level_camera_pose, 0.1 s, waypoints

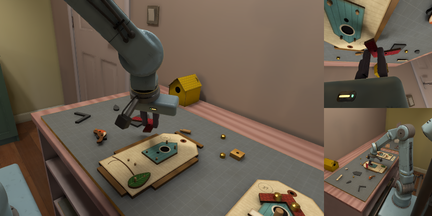R -23 250 474, 6 95 32, -97 -1 22, 18. Base. Camera 332, 3 40 91, 100 -7 0
R494563369506595532403499522018 B500500500

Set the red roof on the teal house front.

R510565360503595532401499512000 B500499500
